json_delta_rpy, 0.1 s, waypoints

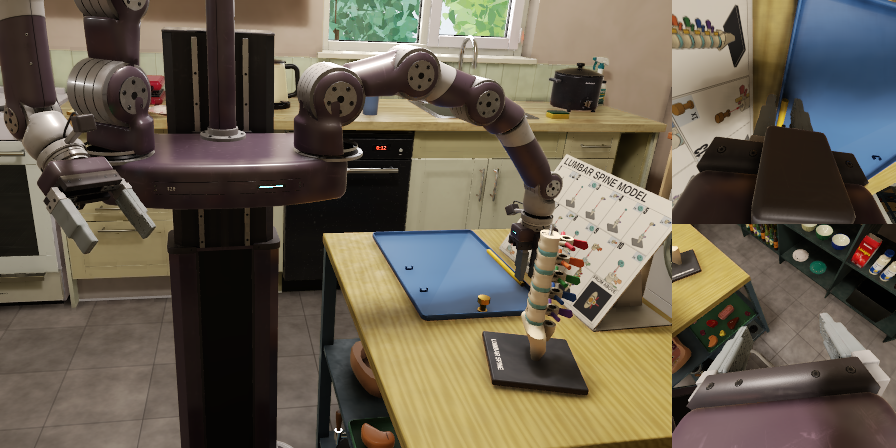R 298 -163 303, 58 53 -62, 74 -65 13, 94. L 7 694 39, 0 0 -100, -5 -100 0, 24. Base. Camera 1101 -48 627, -90 23 -36, 22 97 4

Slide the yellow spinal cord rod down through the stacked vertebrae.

{"right": {"position": {"x": 0.5, "y": 0.4, "z": -0.1}, "rotation": {"roll": 0.1, "pitch": 0.0, "yaw": 0.0}}, "left": {"position": {"x": 0.0, "y": -0.1, "z": 0.5}, "rotation": {"roll": -0.1, "pitch": 0.0, "yaw": 0.3}}, "base": {"forward": 0.2, "left": 0.0, "turn_left": 0.0}}
